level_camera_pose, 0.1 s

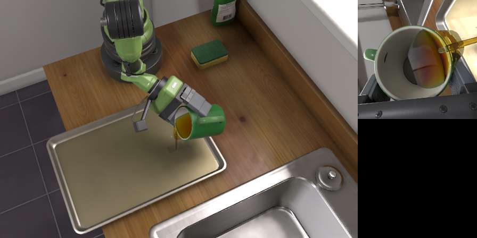R 40 744 456, 80 41 -44, -43 90 6, 78. Camera 856, 0 85 52, 100 0 0
R510686364580541456457590506078

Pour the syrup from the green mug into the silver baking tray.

R510686364581533452468594512068
